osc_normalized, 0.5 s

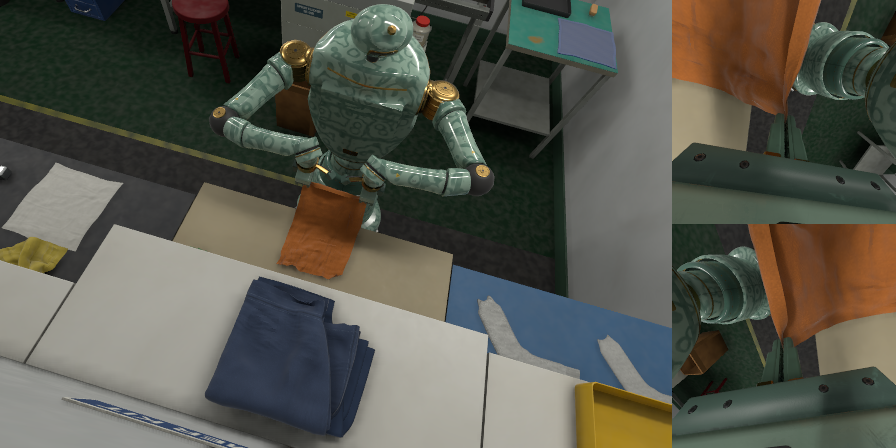R 378 -104 131, -15 0 -99, 99 1 -15, 2. L 376 105 130, -16 0 -99, -99 -1 16, 2. Base. Camera 1065 72 1198, -46 -3 -89, -26 96 10

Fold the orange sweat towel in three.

[-0.040, -0.002, -0.200, 0.000, 0.000, 0.000, 0.98, -0.039, -0.001, -0.197, 0.000, -0.002, -0.014, 0.97, 0.000, 0.000, 0.000]
